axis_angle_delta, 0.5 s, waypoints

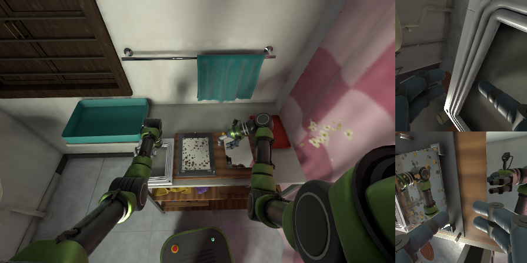R 527 -244 899, 7 38 -92, -17 -91 -39, 30, tips 0 -24 146, 12 23 147, -12 23 147. L 580 202 822, -21 70 -68, 2 -69 -72, 43, tips 0 31 146, 12 -29 147, -12 -29 146. Base. Head -11 54. Camera 106 -15 1662, 57 -12 -81, -20 -98 0

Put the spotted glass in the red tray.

right position: 0.3 1.9 -0.7; gripper: 3.0; thumb: 0.0 0.0 0.0; index: 0.0 0.0 0.0; middle: 0.0 0.0 -0.1
left position: -0.3 -3.3 4.7; rotation: -0.99 0.03 -0.10 8.2; gripper: 4.3; thumb: 0.0 0.0 0.0; index: 0.0 0.0 0.0; middle: 0.0 -0.1 0.0
base: 0.0 0.0 0.0
